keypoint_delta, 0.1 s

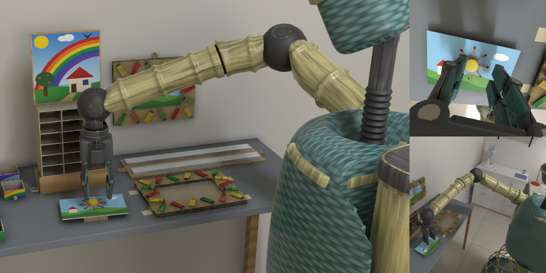R -245 800 1574, 1 100 -1, 98 -1 19, 44. Base. Camera 1641, 1 38 93, 100 -4 0

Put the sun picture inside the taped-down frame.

R491503501498499499497500502 B500500500
